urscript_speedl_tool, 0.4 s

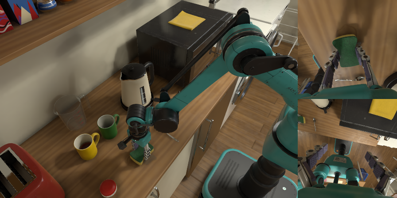R 264 361 843, 0 100 0, 62 0 78, 116. L -68 825 446, 0 100 0, -78 0 63, 45. Camera 846, -3 74 68, 100 4 0

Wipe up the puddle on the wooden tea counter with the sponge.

speedl(in_tool([-0.001, 0.001, 0.000, 0.00, 0.00, 0.00]), a=5) # right
rq_move(0) # right
speedl(in_tool([0.046, -0.043, 0.000, 0.00, 0.00, 0.00]), a=5) # left
rq_move(163) # left
